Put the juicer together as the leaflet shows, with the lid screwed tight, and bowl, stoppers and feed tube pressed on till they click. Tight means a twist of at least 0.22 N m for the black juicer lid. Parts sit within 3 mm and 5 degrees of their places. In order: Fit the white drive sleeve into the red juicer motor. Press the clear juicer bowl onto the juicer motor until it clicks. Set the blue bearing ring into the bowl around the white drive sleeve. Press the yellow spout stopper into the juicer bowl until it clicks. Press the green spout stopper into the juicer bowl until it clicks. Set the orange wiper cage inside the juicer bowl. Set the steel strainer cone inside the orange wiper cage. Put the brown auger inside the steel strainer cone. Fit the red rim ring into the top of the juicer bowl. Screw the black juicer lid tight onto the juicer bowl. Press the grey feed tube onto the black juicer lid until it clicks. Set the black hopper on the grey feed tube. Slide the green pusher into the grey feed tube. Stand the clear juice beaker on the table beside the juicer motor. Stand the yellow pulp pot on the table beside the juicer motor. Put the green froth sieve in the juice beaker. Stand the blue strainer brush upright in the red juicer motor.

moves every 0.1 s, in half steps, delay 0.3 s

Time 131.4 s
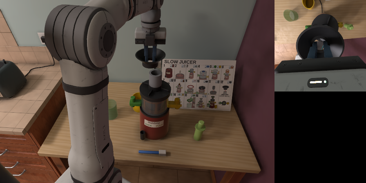C539 R508594411499600500599501490018e475530325

R501516498
hold
R500500500
hold
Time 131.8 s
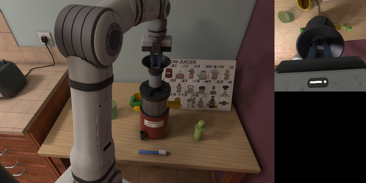C539 R514602412500600500599500490018e477531328

hold
hold
R498506499
R497512500
R499518502
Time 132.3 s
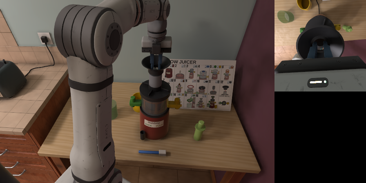C539 R514603412500600500599500489018e477531328

R500520500
R501518498
R500514500
R500510500
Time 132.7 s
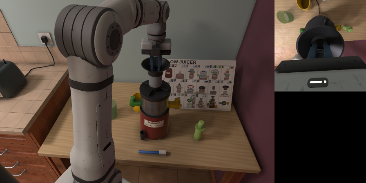C539 R514605412500600500599500489018e477531329

hold
hold
R500502500500502500491
R500502500500502500491
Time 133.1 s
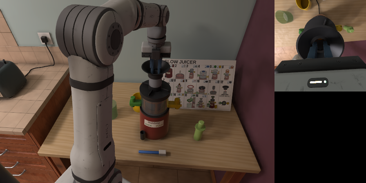C539 R514608412500600500599500489018e478531329

R501502498500500500493
hold
R500488500
R500472500
R500450500
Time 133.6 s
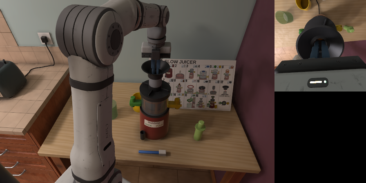C539 R514609412500600500599500489008e478531329

R503424500
R520418493
R552434483
R583462474500500500540
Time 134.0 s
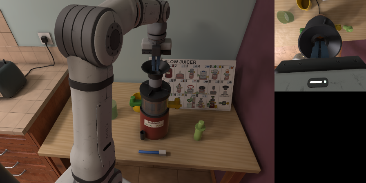C539 R514603412500600500599500489005e477531328

R608488467500500500540
R618512464498500499540
R620528464498500499540
R614548466501500498537
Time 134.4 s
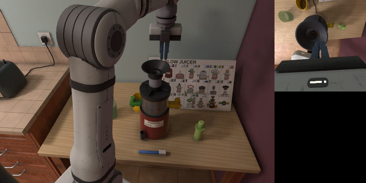C539 R524589409500600501599500489005e480531328

R601570470501500498500
R583588474
R564598480
R548600485
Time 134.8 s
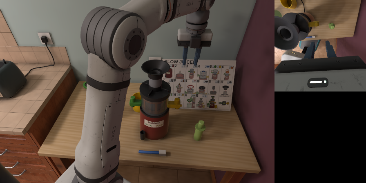C539 R548594402500600501599500489036e489533330

R533594489
R525590493
R519588494
R516590495
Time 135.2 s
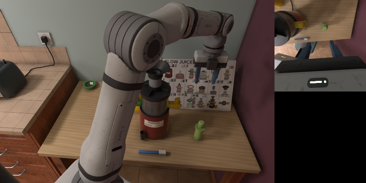C539 R563614397500600501599500489055e498537334

R512592497
R510590497
R507590498
R504590498
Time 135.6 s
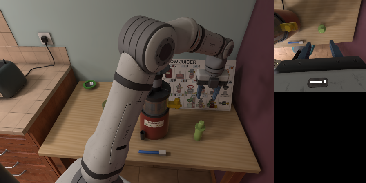C539 R568633396500600501599500489055e504540338

R503586500
R503572500
R501550498
R498530499
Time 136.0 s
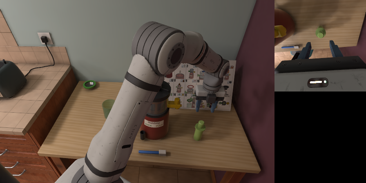C539 R569651395500600501599500489055e510546343

hold
hold
hold
hold
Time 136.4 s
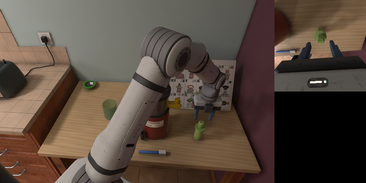C539 R570665395500600501599500489055e514550346

R501520498
R504542498500500500486
R503550500
R500542500
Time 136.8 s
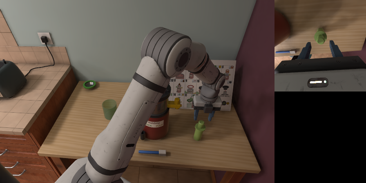C539 R570665395500600501599500489055e514550346

R498524499
hold
hold
R500500500500498500482
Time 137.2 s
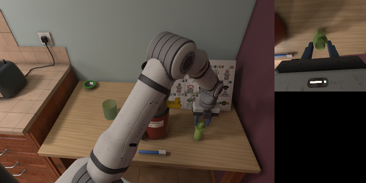C539 R570675395500600501599500489041e518554349

R500500500
hold
R500498500500500500493
hold
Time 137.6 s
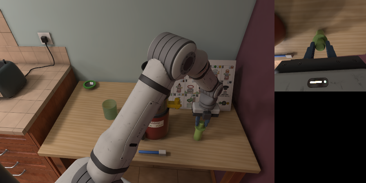C539 R570675395500600501599500490028e518554350

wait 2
R498482499
R498460499
R498428499
R500400500
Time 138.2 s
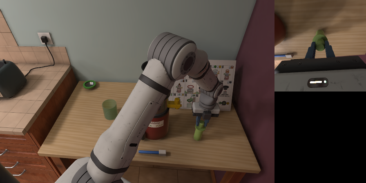C539 R570675395500600501599500490026e518554350

R499380502
R496372502
R494372501
R492372501
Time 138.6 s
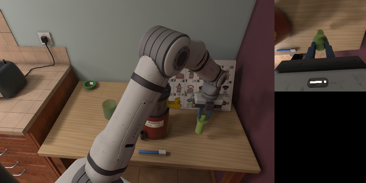C539 R570658395501600501599500490026e513548345

R490372503
R488372503
R485372504
R484372505
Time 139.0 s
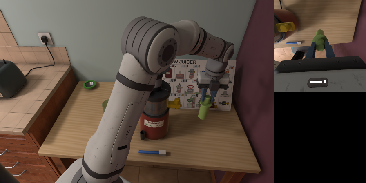C539 R568631395501600501599500490026e504541338

R478374506
R471376509
R465378511
R455382514
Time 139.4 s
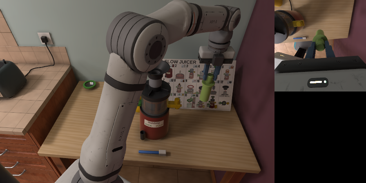C539 R565603396500600501600500490026e498537333

R440392518
R424406523
R404436529
R389466533
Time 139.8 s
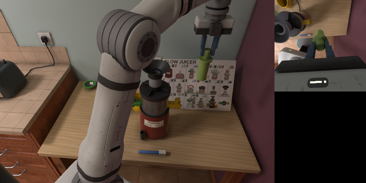C539 R557578399500600501600500490026e494535332

R381488534
R382498536
R398510532
R418518524
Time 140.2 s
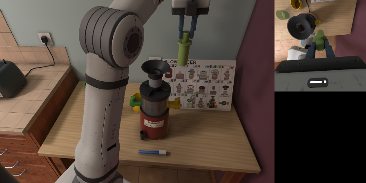C539 R535566405501600500600499490026e486533332

R449534515
R477544508
R495544504
R500534500
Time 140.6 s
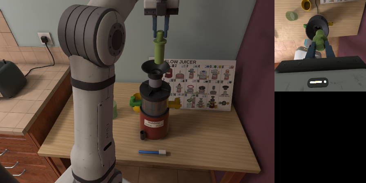C539 R515569411501600501600499490026e478531329

R501518498
hold
hold
hold
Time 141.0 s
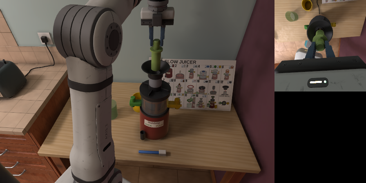C539 R514577412500600501600500490026e477531328

R497508500
R497516500
R497520500
R500520500
R500530500
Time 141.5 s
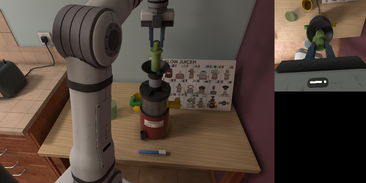C539 R514579412500600501600500490026e477531328

R500540500
R500556500
R500566500
R500564500
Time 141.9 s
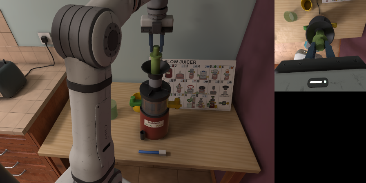C539 R514584412500600501600500490026e477531327

R498554499
R500538497
R501524498
R500510500
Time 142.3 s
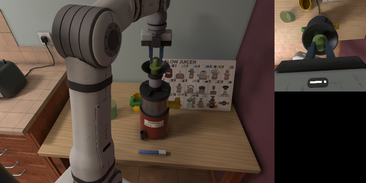C539 R514596412500600500600500490026e477531327

hold
hold
hold
R500500500500500500514
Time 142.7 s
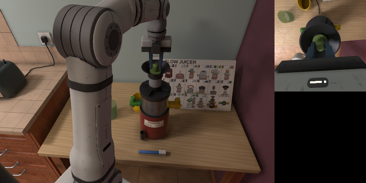C539 R514602412500600501600500490026e477531328

hold
hold
hold
R500490500
R500474500
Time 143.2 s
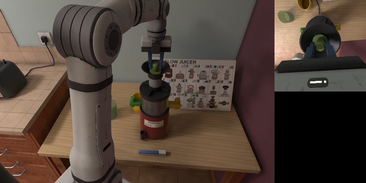C539 R514602412500600501600500490036e477531328

R497452500
R493434502503502500500
R473436513508508499500
R441456526516518499500
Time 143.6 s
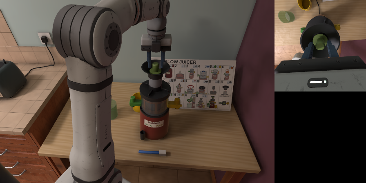C539 R514600412500600501600500490040e477531327

R412484540522528496540
R396510548528534493540
R389526550530534492540
R389536550530534490540
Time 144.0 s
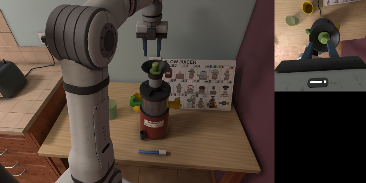C539 R508588415501600507599500484040e474530325

R395548549528534488540
R401560547525532489539
R411576541523530489500
R421590537521526488500
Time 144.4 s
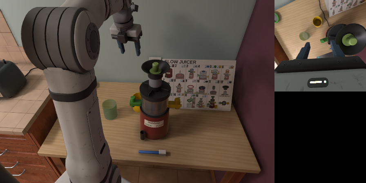C539 R485592425512596525591499459066e469529319

R434596529517520490500
R449596522513516492500
R461592516509514494500
R471590513506510495500
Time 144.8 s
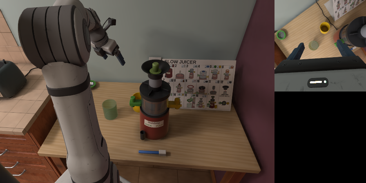C539 R466607434527589536580500440102e464530325

R477588511505508496500
R481588509504506498500
R484588505504504498500
R486590505504504498500
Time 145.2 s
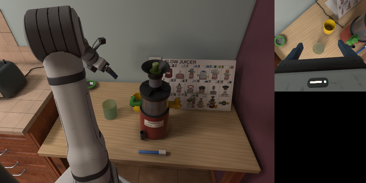C539 R457627439536585539573500432105e458533337

R490590503
R492590504501502498500
R493590502501502498500
R494586501
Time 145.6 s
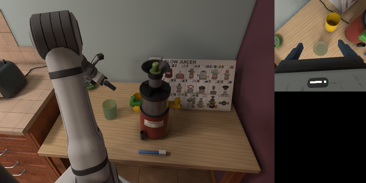C539 R454646440539583540571501429105e453539349

R497572500
R500550500
R501528498
R501512498
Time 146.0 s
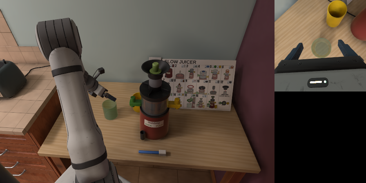C539 R452663441541582540570500428105e448547361

hold
R500498500
hold
hold
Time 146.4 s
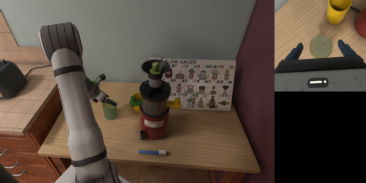C539 R452673441541582540570500428105e446550365

R500516500500502500500
R501534498500502500492
R502550501
R503556500
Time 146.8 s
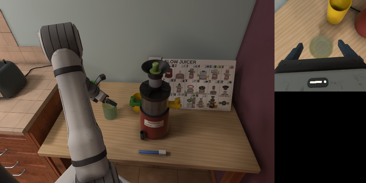C539 R452673441541582540570500428105e446550365

R500550500
R498536499
R498518499
hold
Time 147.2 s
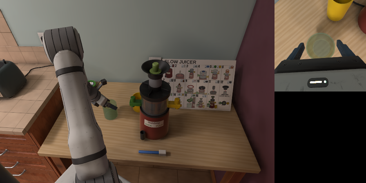C539 R453682441541582540569500428097e445556371

hold
R500498500500500500484
hold
hold
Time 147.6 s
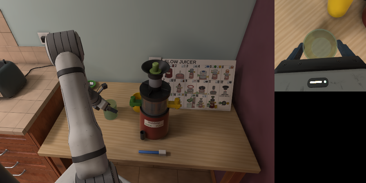C539 R453687441541582540569500428097e443559374

hold
hold
R500500500500500500495
hold
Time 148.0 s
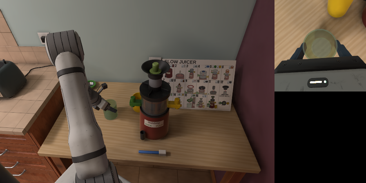C539 R453687441541582540569500428084e443559373

hold
R501484498
R505468494500502500500
R520462470500510500500
R536466440500520500500
R555476411500530500500
R569488395500536500500
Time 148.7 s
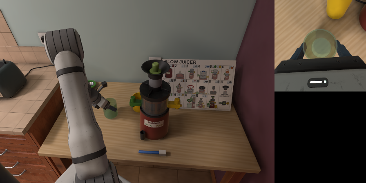C539 R453683440542582539568501427084e444556372

R576502402500534500500
R578510423498530499500
R577518462498520499500
R571524497500510500500
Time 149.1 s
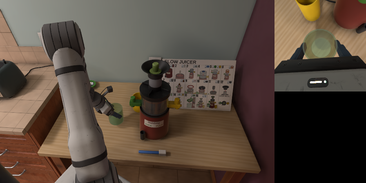C539 R463679423548582531553501415084e448549364

R555522513
R537514514
R517506507
hold
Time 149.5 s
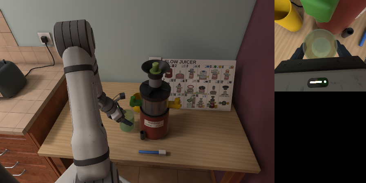C539 R481683414552582523540501408084e456549365

hold
hold
hold
R499504502498500499500
R499508502
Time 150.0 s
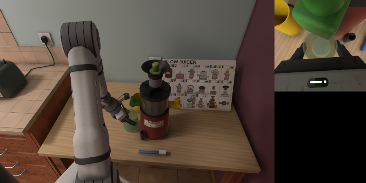C539 R484684416552582523540501408084e458550368

R500512500
R500510500
R500506500
hold
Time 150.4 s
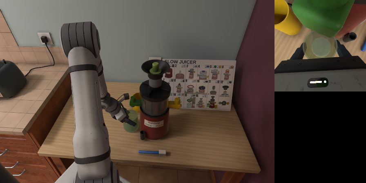C539 R484686416552582522540500408084e458551369

hold
R500500500500500500513
hold
hold
hold
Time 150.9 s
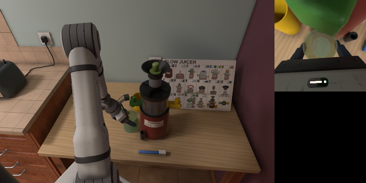C539 R484687416552582523540500408084e458552370

R497498498
R486494492
R469488485
R446478476
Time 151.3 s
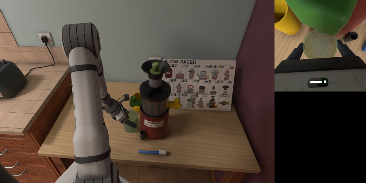C539 R484687416552582523540500408097e458552370

R429468468
R431454472
R445446484500500500507
R462448525500496500500
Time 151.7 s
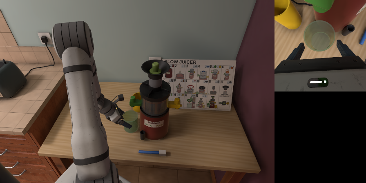C539 R476684412553582523540500408097e454550367

R477458565500494500500
R496474601500492500500
R512486620500490500500
R536490620500488500500
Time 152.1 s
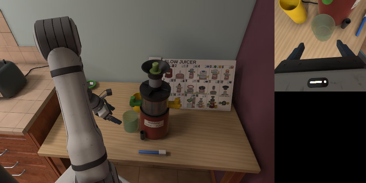C539 R465673413552582524542500409097e449544357

R563490610500488500500
R590490590501488498500
R605494574501488498500
R602502557503490500500
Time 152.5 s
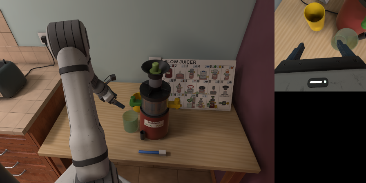C539 R469670437550582527548500412102e452548364

R590510543502492501500
R560518526
R529520514501498498500
R509514504501498498500
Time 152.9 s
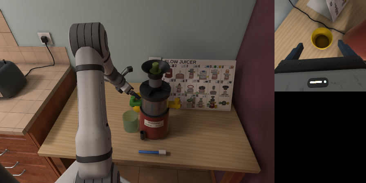C539 R488669451549582531554500416104e463552371

hold
hold
hold
R500516497
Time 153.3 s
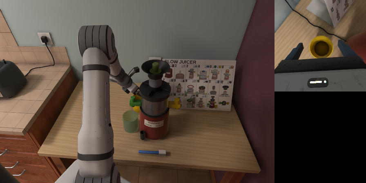C539 R496673455548582532556500417104e468555374

R500534497500500500493
R501552498
R500558500
R500550500
